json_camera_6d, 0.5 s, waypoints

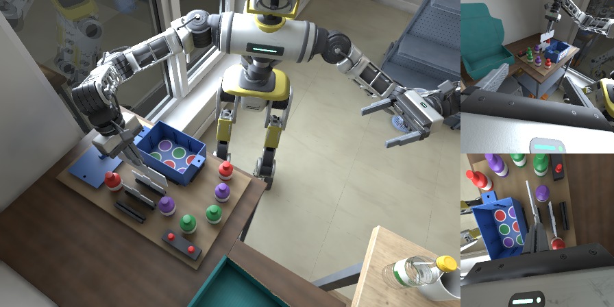R -253 17 732, 23 66 72, -50 71 -49, 2. L 372 -69 678, -94 31 12, -16 -74 66, 110. Base. Camera 837, 5 -53 -85
{"right": {"position": [-0.253, 0.017, 0.732], "rotation": [0.833, 0.246, -0.496, -0.502, 0.712, -0.491], "gripper": 0.002}, "left": {"position": [0.372, -0.069, 0.678], "rotation": [-0.295, -0.598, -0.745, -0.160, -0.738, 0.655], "gripper": 0.110}, "base": [0.000, 0.000, 0.000]}

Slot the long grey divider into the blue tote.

{"right": {"position": [-0.190, -0.069, 0.799], "rotation": [0.831, 0.247, -0.499, -0.501, 0.721, -0.478], "gripper": 0.000}, "left": {"position": [0.372, -0.069, 0.678], "rotation": [-0.295, -0.598, -0.745, -0.161, -0.738, 0.655], "gripper": 0.110}, "base": [0.000, 0.000, 0.000]}
